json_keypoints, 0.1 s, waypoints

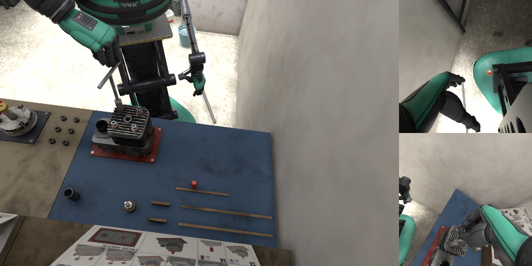R 336 -88 1109, 0 0 -100, 50 87 0, 0, tips 16 39 124, 23 48 124, 5 43 121, -10 41 60, -22 41 54. L 73 212 636, -59 -27 -76, -63 -43 65, 96, tips 15 12 123, 21 -106 124, 4 -106 125, -13 -107 122, -28 -104 102. Base. Camera 811 -30 1522, -44 20 -87, 31 95 6
{"right": {"points": [335.9, -88.0, 1228.6, 331.0, -96.5, 1108.6, 341.0, -79.1, 1108.6], "thumb": [15.7, 38.6, 123.8], "index": [23.5, 47.7, 124.3], "middle": [5.0, 42.6, 121.1], "ring": [-10.0, 41.4, 60.2], "little": [-21.9, 40.6, 54.5]}, "left": {"points": [144.2, 244.1, 726.8, 36.4, 186.7, 673.2, 109.3, 237.1, 598.3], "thumb": [15.1, 12.0, 123.1], "index": [21.1, -105.7, 124.2], "middle": [4.0, -106.2, 125.3], "ring": [-12.6, -106.9, 121.5], "little": [-28.1, -104.4, 102.2]}, "base": [0.0, 0.0, 0.000]}

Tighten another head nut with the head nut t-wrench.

{"right": {"points": [336.1, -94.7, 1228.1, 329.8, -103.2, 1108.1, 339.9, -85.7, 1108.0], "thumb": [15.0, 40.2, 123.1], "index": [24.8, 52.6, 125.6], "middle": [5.0, 52.5, 125.4], "little": [-21.2, 40.6, 55.0]}, "left": {"points": [144.3, 244.8, 726.3, 36.6, 188.0, 672.0, 110.2, 238.1, 597.6]}, "base": [0.1, 0.2, 0.000]}
